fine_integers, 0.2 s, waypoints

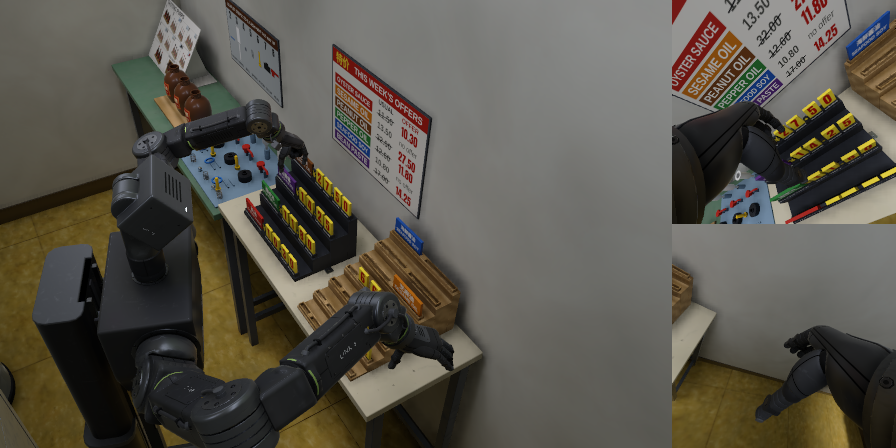R 528 -226 405, 0 0 -100, 100 0 0, 81, tips 13 -10 103, 18 89 104, 3 90 105, -11 90 102, -24 88 86. L 391 521 329, -6 -2 -100, -92 -40 6, 41, tips 13 -3 105, 13 -75 105, 6 -37 62, -9 -34 55, -18 -33 50. Base. Camera 251 -849 1344, 14 73 -67, 98 -19 0
52849,-22617,40524,-22196,-22210,15,8060,1254,-1035,10329,1775,8898,10428,331,8962,10528,-1055,8990,10218,-2367,8784,8576,39108,52051,32913,25888,-16957,-552,4082,1294,-266,10465,1282,-7522,10549,568,-3693,6180,-871,-3393,5516,-1772,-3269,4972,0,0,0

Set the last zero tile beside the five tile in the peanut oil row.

52795,-22600,40575,-22196,-22208,-4,8060,1252,-1034,10329,1776,8898,10428,330,8961,10529,-1056,8989,10218,-2368,8783,8577,32530,54020,33522,25867,-16933,-625,4071,1289,-274,10466,1285,-7537,10548,564,-3692,6101,-880,-3407,5439,-1737,-3267,4974,-13,7,1
